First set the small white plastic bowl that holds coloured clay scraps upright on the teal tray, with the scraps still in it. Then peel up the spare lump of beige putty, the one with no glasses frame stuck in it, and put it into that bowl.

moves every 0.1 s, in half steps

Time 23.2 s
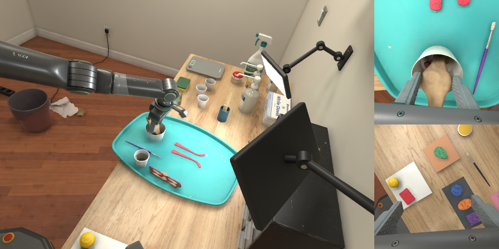C544 R484643277511596525572509432110e412622260 L493690433483598509454500411050e434617406

hold
hold
hold
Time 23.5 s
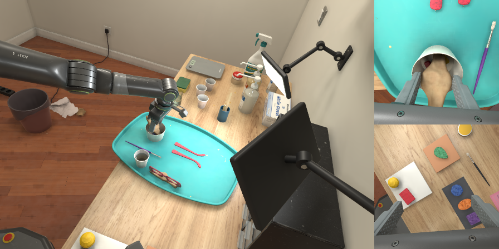C544 R484643277511596525572509432110e412622260 L493690434483598509454500411050e434617407

L494496497500500500512
hold
hold
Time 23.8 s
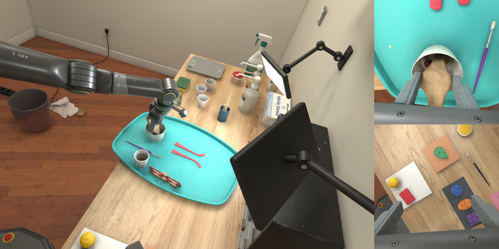C544 R484643277511596525572509432110e412622260 L493690434483598509454500411051e434617407

hold
hold
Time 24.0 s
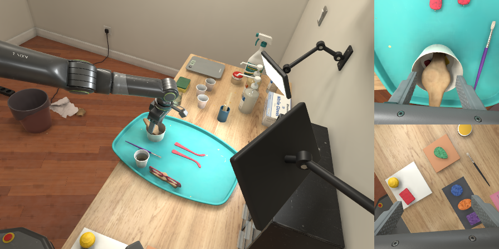C544 R484643277511596525572509432110e412622260 L493690433482598509454500411062e434617407

hold
L496484497500500500509
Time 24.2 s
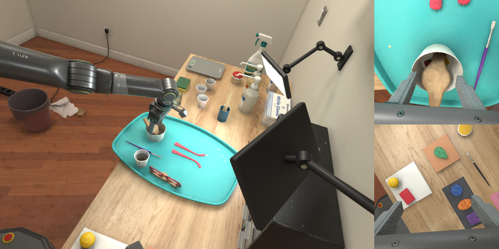C544 R484643277511596525572509432110e412622260 L493690433482598509454500411069e434617407

L496464497
L492444499503500496515
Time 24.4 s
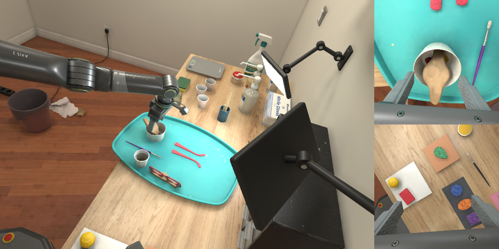C544 R484643277511596525572509432110e412622260 L493685433483598509454500411078e433617408

L486428496503500492500
L481422491506500487516
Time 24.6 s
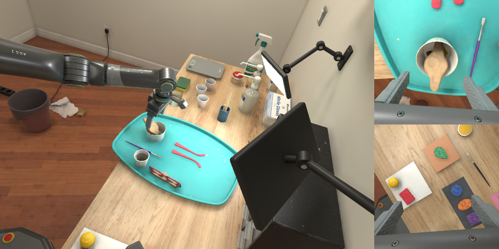C544 R484643277511596525572509432110e412622260 L492677433487598512454504411093e428617414

L474428486511498481500
L468438483514498478510
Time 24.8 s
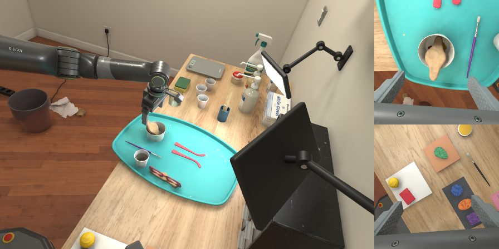C544 R484643277511596525572509432110e412622260 L489669431494598517455512412108e420616421

L472448483513500480500
L480462487508500485500
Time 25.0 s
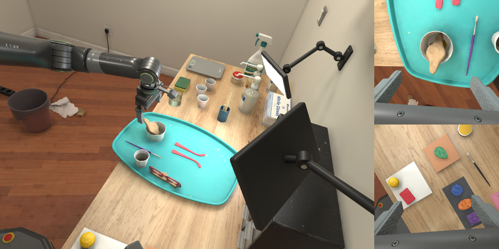C544 R484643277511596525572509432110e412622260 L486664430502598522456520413110e414614427

L489482492
hold
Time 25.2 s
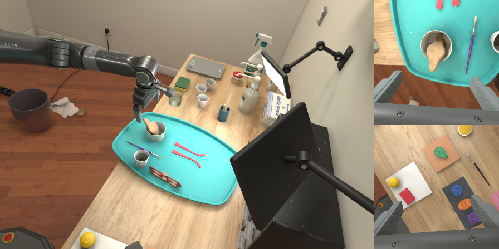C544 R484643277511596525572509432110e412622259 L486663429503597522456521413110e411613429

hold
hold
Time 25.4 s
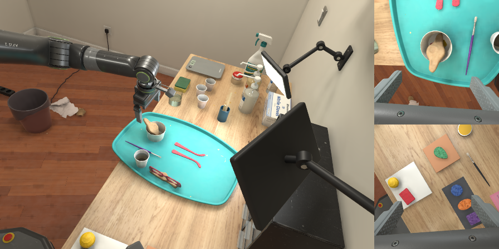C544 R484643277511596524572509432110e412622259 L486664429503598522456521413110e411613429

hold
hold
hold
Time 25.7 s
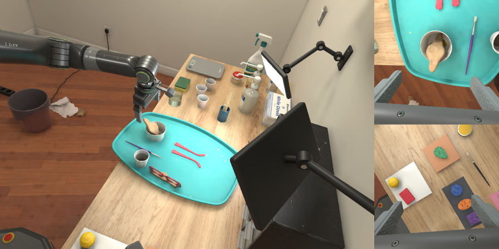C544 R484643277511596525572509432110e412622260 L486663429503598522456521413110e411613429

L498498502
hold
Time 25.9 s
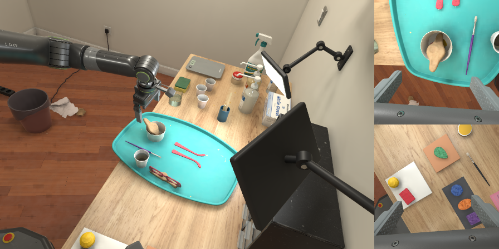C544 R484643277511596525572509432110e412622260 L486664429503598522456521413110e411613429

hold
hold
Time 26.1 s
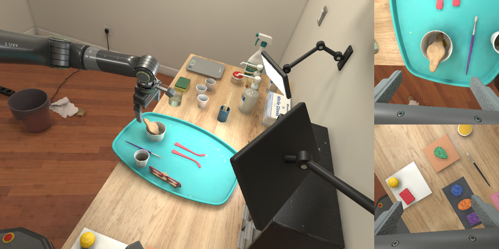C544 R484643277511596525572509432110e412622260 L486664429503598522456521413110e411612429

hold
hold
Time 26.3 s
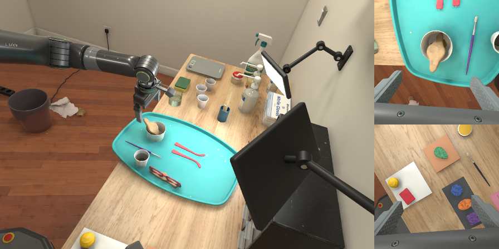C544 R484643277511596525572509432110e412622260 L486664429503598522456521413110e411612429

hold
hold
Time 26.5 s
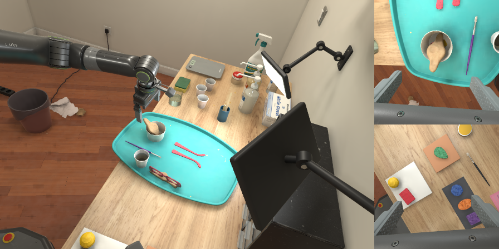C544 R484643277511596525572509432110e412622260 L486664429503598522456521413110e411612429

hold
hold
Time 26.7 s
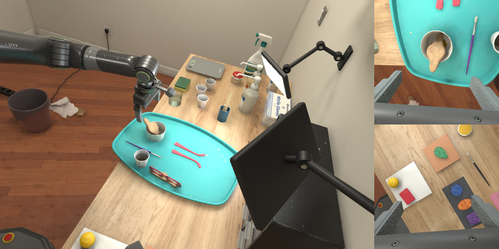C544 R484643277511596525572509432110e412622260 L486664429503598522456521413110e411612429

done
